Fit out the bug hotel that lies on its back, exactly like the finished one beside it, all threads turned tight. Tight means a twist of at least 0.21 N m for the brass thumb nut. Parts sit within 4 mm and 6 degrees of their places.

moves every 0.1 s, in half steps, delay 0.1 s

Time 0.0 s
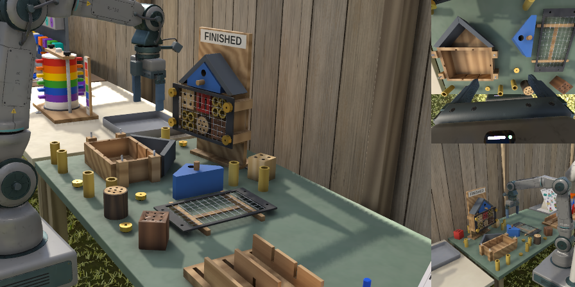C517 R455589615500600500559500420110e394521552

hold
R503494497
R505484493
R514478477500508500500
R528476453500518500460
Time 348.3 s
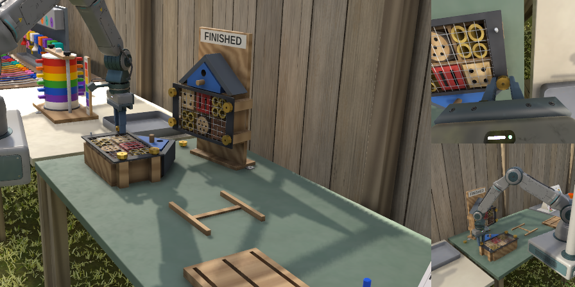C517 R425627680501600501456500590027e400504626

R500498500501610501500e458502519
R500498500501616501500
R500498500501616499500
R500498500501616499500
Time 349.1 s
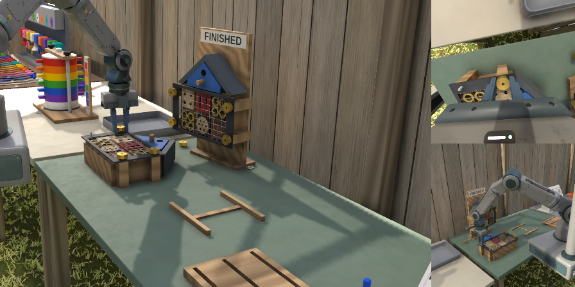C517 R425628680500600499594500534027e384507633

R500498500501616499500
R500498500501616499500
R501498501501616499500e460518515
R501498501501618499500
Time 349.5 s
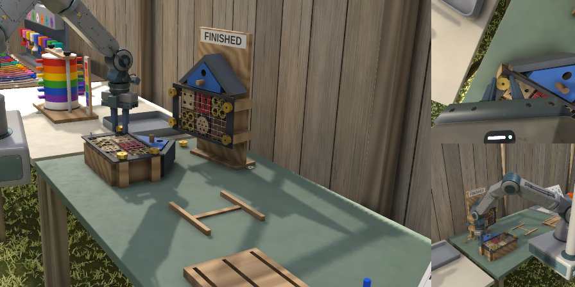C517 R425628680499600499587500450027e377511637

R501498501500618497500
R501498501500616497500
R500498500500616497500e464524511
R500498500500618497500
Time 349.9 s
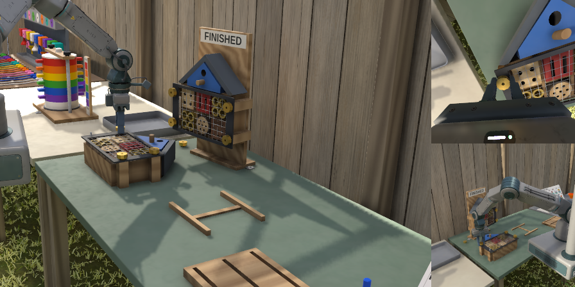C517 R425628680498600499518499402027e370515640

R500498500500618497500
R500498500501616499500e468524510
R500498500501616499500
R500498500501618499500
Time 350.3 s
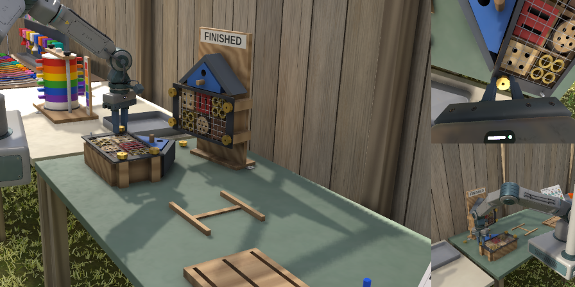C517 R425628680499600500437499423027e363520642

R500496500501618499500e474524507
R500496500501616499500
R500496500501616499500
R500496500501618499500e477524505
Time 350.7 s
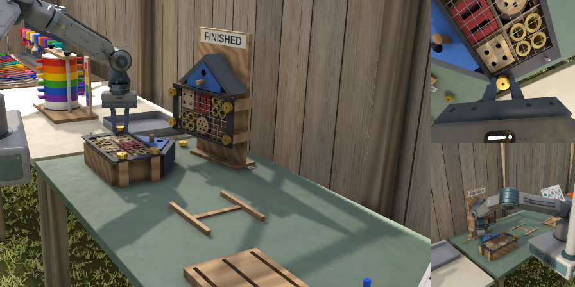C517 R425628680499600500400499498027e358526644

R500496500501616499500
R500496500501606499500
R499496501501592499500e481518503
R499496501501558499500
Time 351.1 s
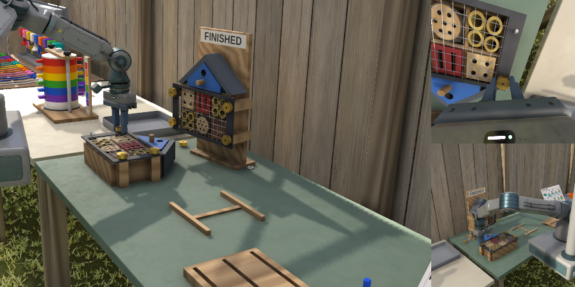C517 R425628680499600501430499571027e355530645

hold
hold
hold
R500500500500500500500
hold
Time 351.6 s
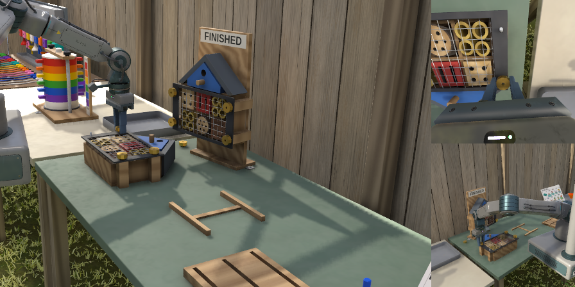C517 R425628680500600501443499583027e353532645

hold
hold
R500500500500498500512
hold
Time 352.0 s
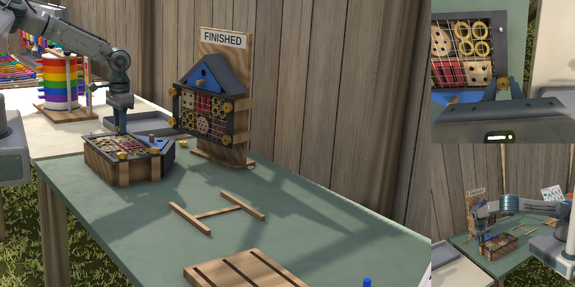C517 R425628680500600501444499583030e353532645

hold
R500500497
R500500497500490500500
R499498499500456500500
R500498500500422500500e506488497
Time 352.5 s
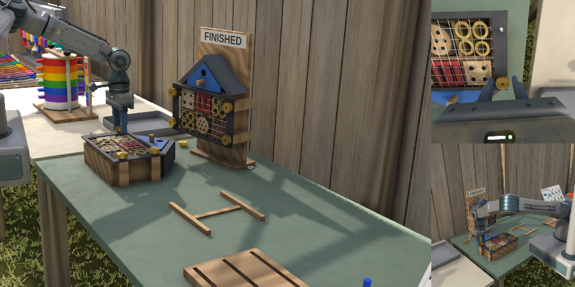C517 R425628680500600501441499581039e354532645

R501498499500398500500
R500500500499386499500
R500500500499382499500e517476495
R500498500500382500500
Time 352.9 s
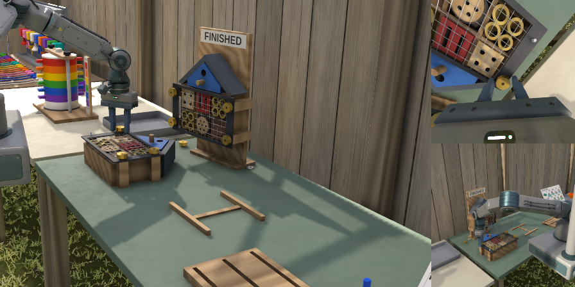C517 R425628680500600500403500524039e356528644

R499500499499382501500e520480495
R500498500500382500500
R500500500500382500500
R501498499500382500500e523476493
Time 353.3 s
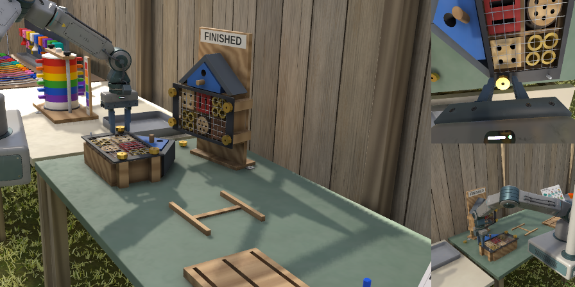C517 R425628680499600500419500441039e360523643

R501500499497382500500
R500500500497380500500
R500500500500380500500e527474489
R501498499500382500500
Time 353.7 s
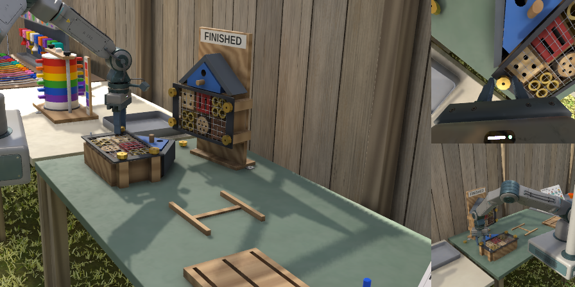C517 R425628680499600499494499400039e366518641

R500500497499382499500
R500500500499382501500e529478487
R501500499499382501500
R501500499500382500500
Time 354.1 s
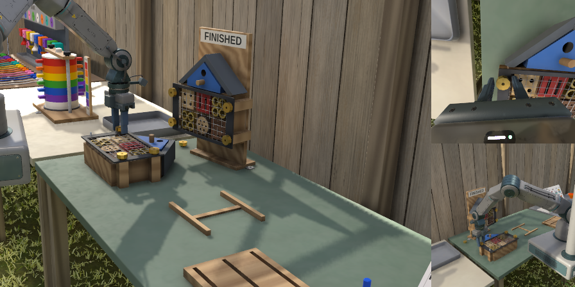C517 R425628680500600499573500432039e372513639

R500500500500382500500
R500500500499382499500e530484486
R500500500499382499500
R499500499497382500500
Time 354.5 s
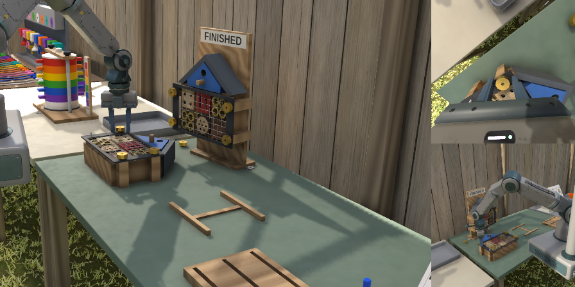C517 R425628680501600500599499513039e380508635

R501500499499382501500
R501500499500386500500e538488482
R500500500500396500500
R499500499500416500500
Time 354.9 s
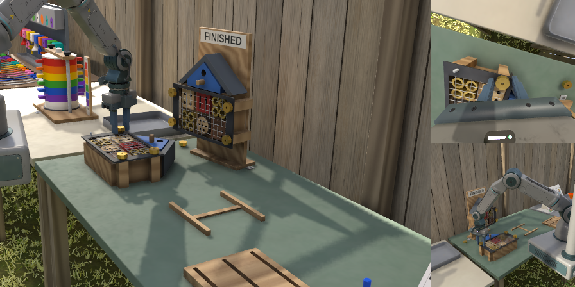C517 R425628680501600500554499584039e389505631

R501500499500454500500
R501500499
hold
hold
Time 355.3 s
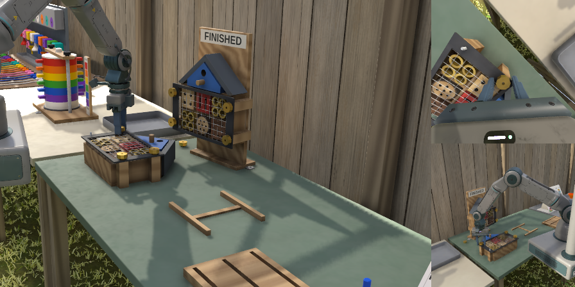C517 R425628680501600500518500598039e393505630

R500500500500500500481
hold
hold
hold
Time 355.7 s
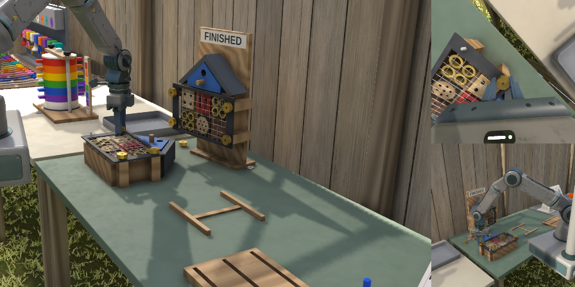C517 R425628680501600500518500598027e393505630

R500500500500512500500
R500500500500544500490
R500500500500574500500e470506514
R500500500501596499500
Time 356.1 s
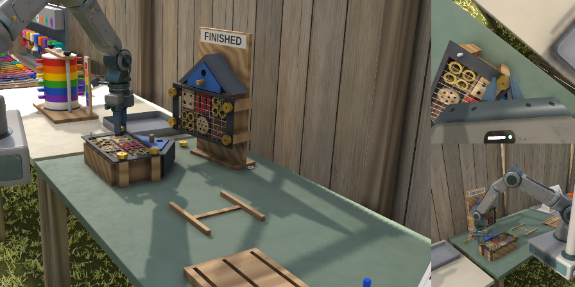C517 R425628680501600500538500592027e391505630

R500500500501608499500
R500500500501614499500e458514519
R501500501501606499500
R501500501501576499500
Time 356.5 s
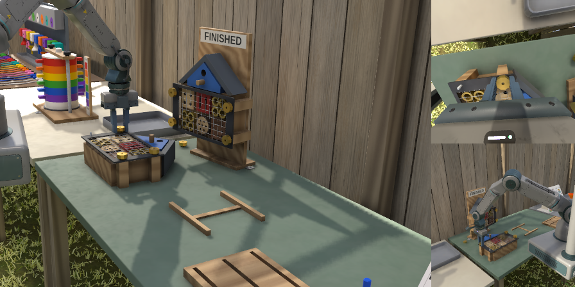C517 R425628680500600499593500538027e383507634

R501500501501550499500
R501500501501540499500
R501500501501538499500e481506506
R501500501501536499500
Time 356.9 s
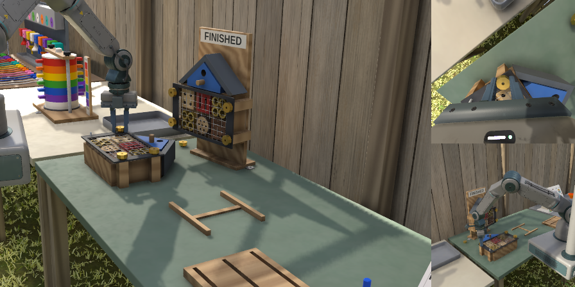C517 R425628680500600499600500499027e379509636

R501500501501546499500
R501500501501574499500
R501500501501600499500
R501500501501610499500e462522515
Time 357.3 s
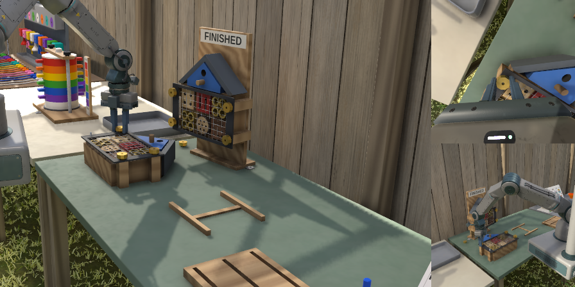C517 R425628680499600499589500455027e376511637

R501498501501612499500
R501498501500614497500
R501498501500614497500
R501498501501614499500e467526511
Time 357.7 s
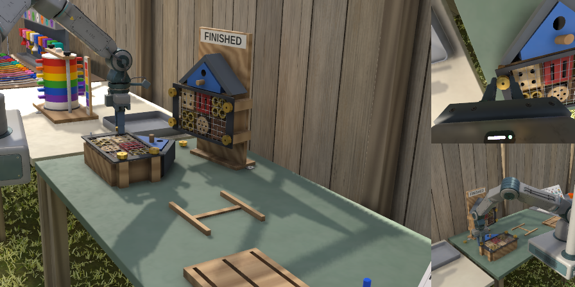C517 R424628680499600499526500404027e369515640

R503500500501604499500
R503500500500572497500
R501498499499544499500
R501498499500530500500
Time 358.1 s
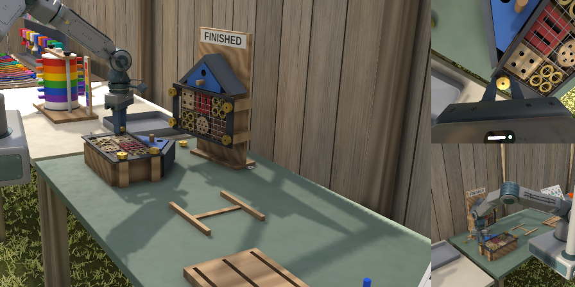C517 R425628680499600500463499407027e364520642

R501498499500528500500
R501498499500528500500
R501498499500528500500
R501498499500528500500
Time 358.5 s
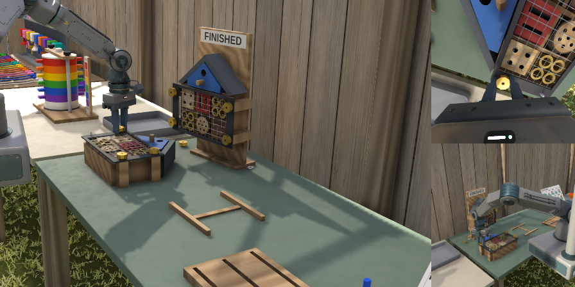C517 R425628680499600500444499417027e363521643

R501498499500530500500e489510502
R501498499500532500500
R501498499500532500500
R501498499500530500500
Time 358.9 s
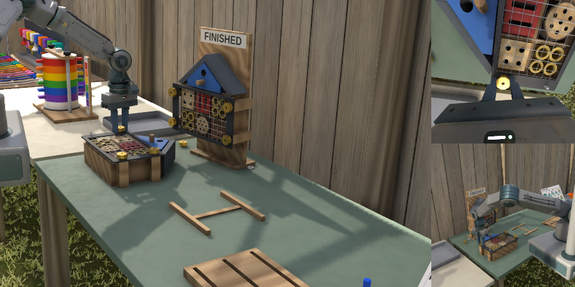C517 R425628680499600500427499431027e361523643

R501498499500530500500
R500498500500530500500
R499498499500528500500
R500500500500492500500
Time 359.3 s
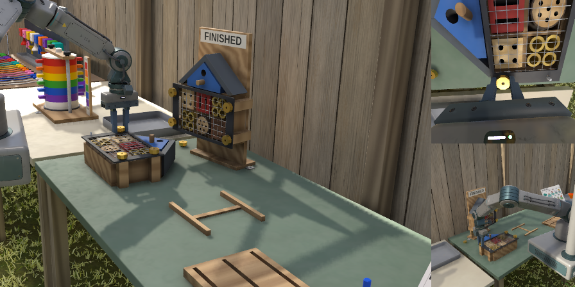C517 R425628680499600500414499448027e360524643

hold
hold
hold
hold
R501500499500508500500
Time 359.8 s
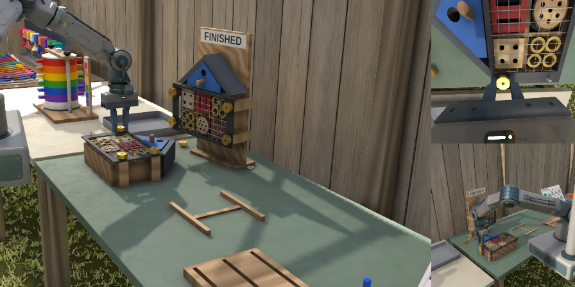C517 R425628680499600500417499444027e361523643

R501500499500520500500
R501500499500526500500
R501500499500528500500
R501500499500528500500e491510502
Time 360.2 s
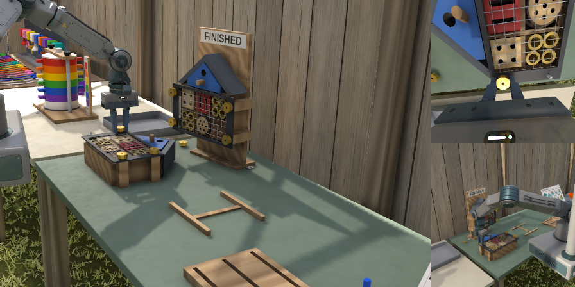C517 R425628680499600500412499453027e360524643

R501500499500528500500
hold
R500500500500510500500
hold
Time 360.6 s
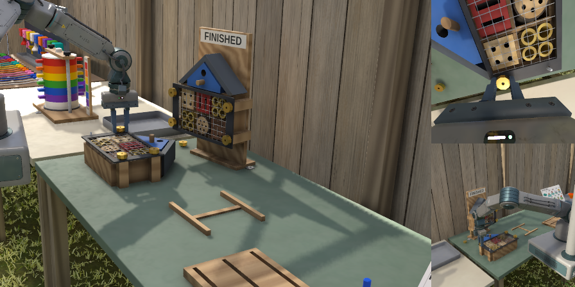C517 R425628680499600500406499466027e359525644

hold
R500500500500504500513
hold
hold
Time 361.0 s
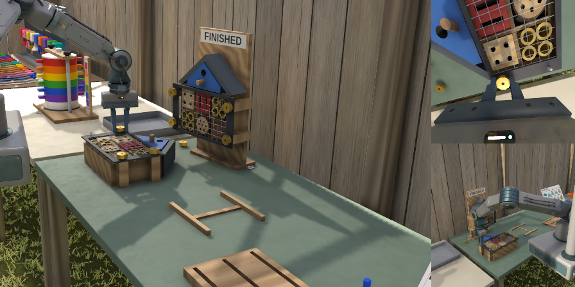C517 R425628680499600500405499467032e359525644

hold
R499498499
R499488499
R501476499
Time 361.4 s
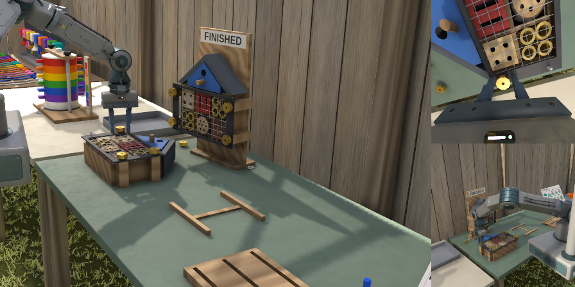C517 R425628680499600500405499469040e359525644

R501454499
R500434500
R499420499e485458484
R500418500e487460482
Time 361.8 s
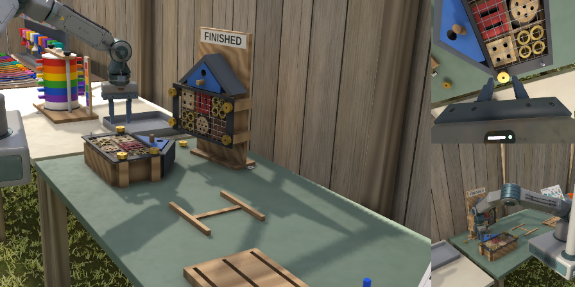C517 R425619680499600500405499469040e358519642

R501432507501502501500e494472487
R502450517504506502500e500482492
R505470523506510500500
R506486524507514502507
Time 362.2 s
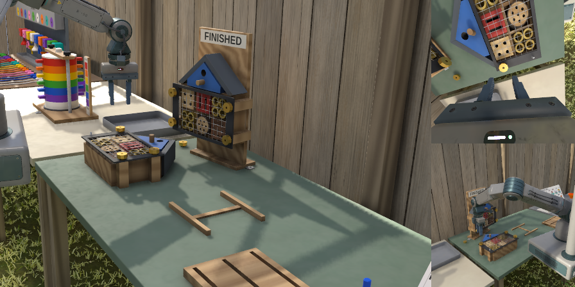C517 R425604682498600502404499471040e356513639

R505496517504512502500
R504498510503508500500
R503498506503504500500
hold
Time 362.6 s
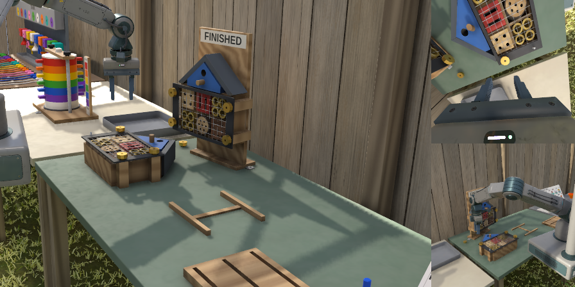C517 R426602686498600505402499479047e357513639

hold
hold
R499500499
hold
hold
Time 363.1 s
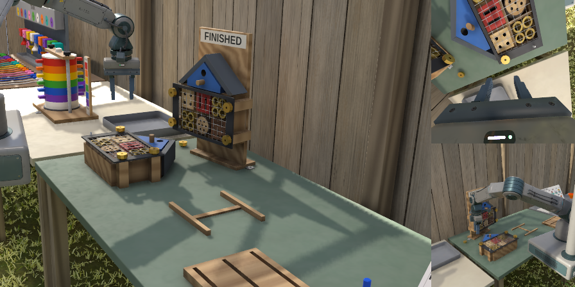C517 R426602686498600506402499479047e358513639

hold
R501502501
R503506506503500500500
R505516512506500500500
R509528522511500501500e521502502
R511538533517500501500e534500502
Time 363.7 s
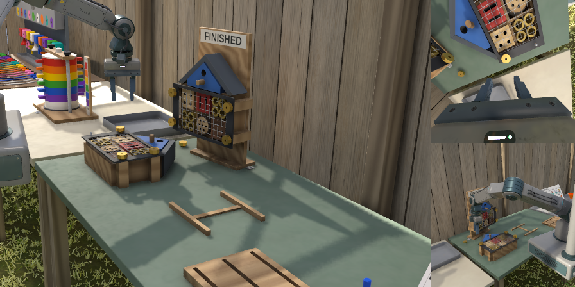C517 R427604687498600508402500479047e359514639

R513544542520502501500e540502502
R516550548524504500500e545506502
R519552553528508499500e551506500
R523550558530512497500e560504497
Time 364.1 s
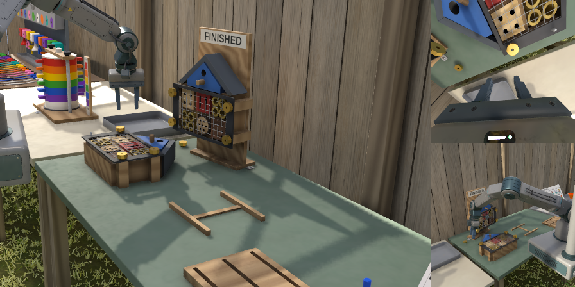C517 R429613696498598522402502481047e367514640

R524544559531516496500e564504496
R527538559533522497500e568504492
R533530557531526496500e570504488
R539520549529532496500e570504485
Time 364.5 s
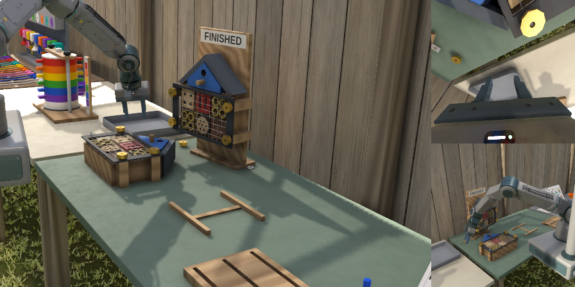C517 R434623709504590543400507494047e380516639

R542510540526536496500e572502481
R544500531521540497500e572500475
R544494519516542499500e571498471
R542488508511542501500e567498469
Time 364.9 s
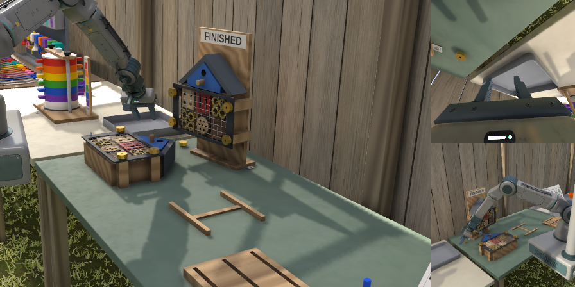C517 R443626718519581556403509521047e395517635

R540482499508542503500e563496468
R534480490503540506500
R529480484500536508500e550498471
R522480483495532510500e544498471
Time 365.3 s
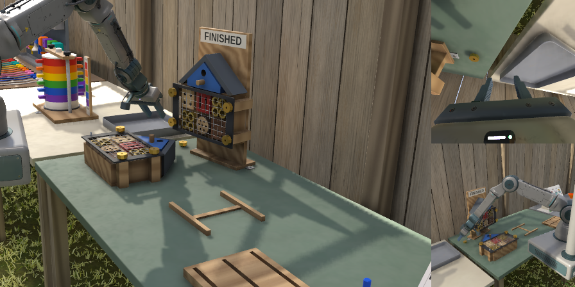C517 R451623718535578552414505550047e408516628

R516480482495526510500e538500474
R509482481495522510500e531498475
R507482483497518508500e525496480
R505484488497512508500
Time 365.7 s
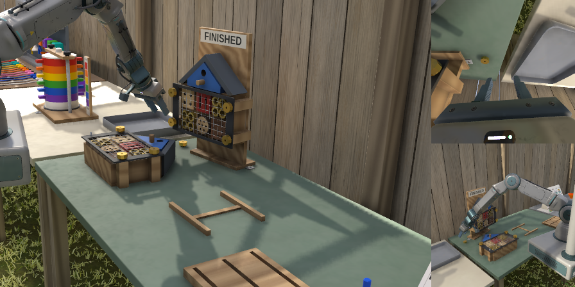C517 R455619714539582541426501567047e416516623

R503492492497508506500
R502498496
hold
hold
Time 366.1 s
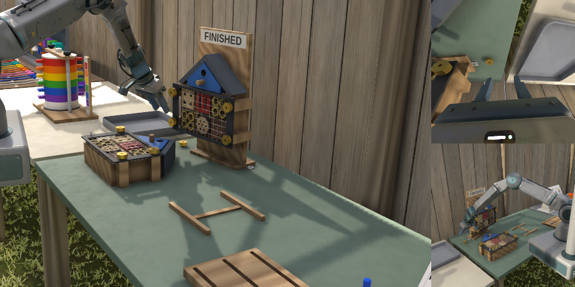C517 R456617712538585537430500572047e419515621

hold
R504502499501502499500
R508504500503506497500
R517508504504512496500
R527512506506518492500
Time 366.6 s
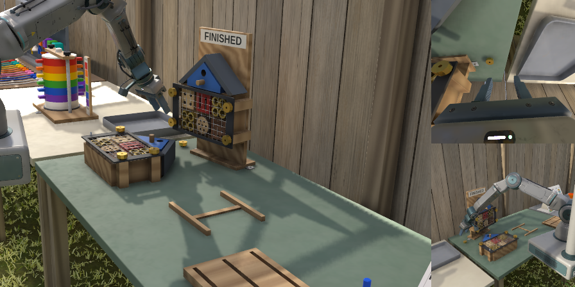C517 R457617712539584537432500573047e418515621

R537520505506526489500
R544524504508530488500
R547528501509530486500
R547532498509530486500
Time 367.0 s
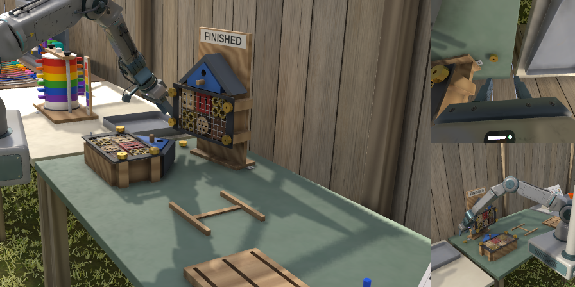C517 R464621713551579533445500584047e414521627

R544540495506528486500
R541546492505524488500
R530546492503516492500
R516542494503508494500
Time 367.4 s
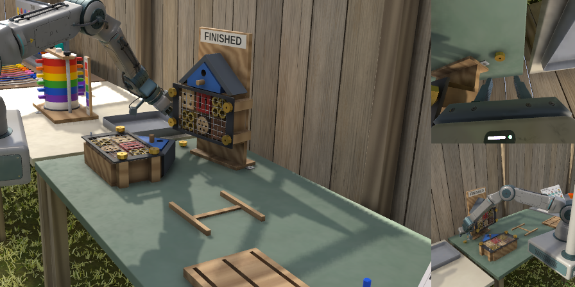C517 R474630712564572525464500593047e411533633

R507532496500504497500
R501522499
hold
hold
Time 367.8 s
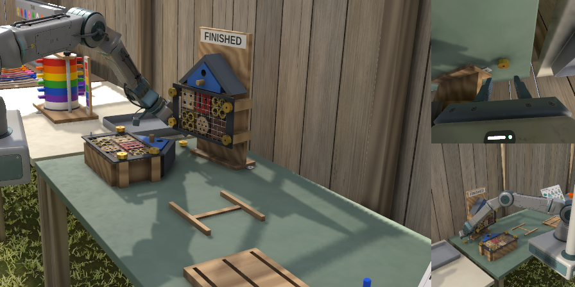C517 R476637712567571522468500595047e411541635

R500500500
hold
hold
hold
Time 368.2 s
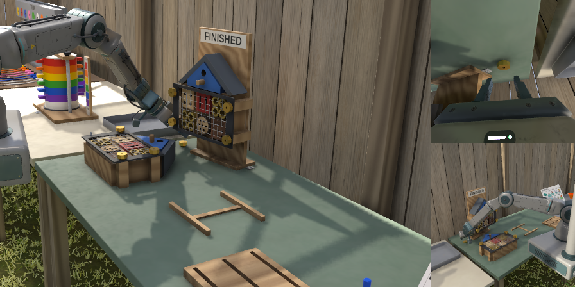C517 R476637712567571522468500595047e411541635

R500508503
R500518506503500500500
R498532504
R500538503
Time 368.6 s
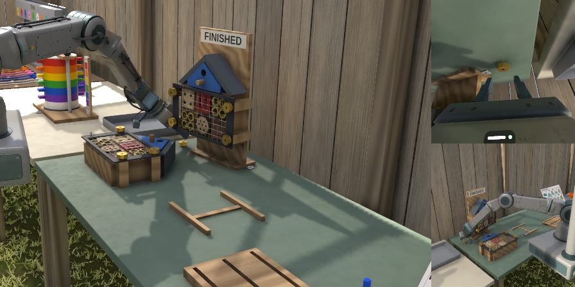C517 R476639712567571523468500595047e411543635

R500532500
R500520500
R500508500
R500504500
